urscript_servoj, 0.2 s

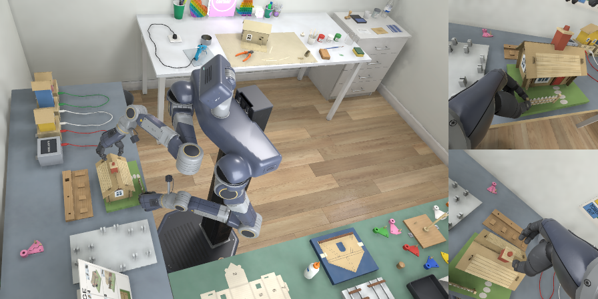R joints -68 93 85 134 116 74 116, 389 -205 984, -2 1 -100, 99 -13 -2, 44, tips 15 17 124, 24 76 126, 6 76 126, -10 40 66, -21 39 59. L joints -33 -24 -11 113 3 -32 53, 292 -86 796, -4 -75 -67, -100 5 0, 0, tips 16 -38 124, 17 -55 125, 6 -45 66, -10 -42 59, -22 -40 53. Torso joints 553. Base. Camera 587 752 2147, -43 -52 -74, -86 47 17
servoj([-1.1795, 1.6310, 1.4871, 2.3399, 2.0315, 1.2898, 2.0313]) # right
rq_move(138) # right
set_thumb([0.015, 0.017, 0.124]) # right
set_index([0.024, 0.076, 0.126]) # right
set_middle([0.006, 0.076, 0.126]) # right
set_ring([-0.010, 0.040, 0.066]) # right
set_little([-0.021, 0.039, 0.059]) # right
servoj([-0.5691, -0.4103, -0.1989, 1.9662, 0.0470, -0.5587, 0.9303]) # left
rq_move(255) # left
set_thumb([0.016, -0.038, 0.124]) # left
set_index([0.017, -0.055, 0.125]) # left
set_middle([0.006, -0.045, 0.066]) # left
set_ring([-0.010, -0.042, 0.059]) # left
set_little([-0.022, -0.040, 0.053]) # left
set_torso([0.553])
set_base([0.000, 0.000, 0.0000])

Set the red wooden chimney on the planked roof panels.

rq_move(139) # right
set_index([0.024, 0.076, 0.125]) # right
servoj([-0.5681, -0.4090, -0.2003, 1.9582, 0.0457, -0.5524, 0.9311]) # left
set_thumb([0.016, -0.044, 0.122]) # left
set_index([0.017, -0.049, 0.124]) # left
set_ring([-0.010, -0.041, 0.059]) # left
set_little([-0.021, -0.041, 0.053]) # left
set_base([0.000, 0.000, 0.0002])
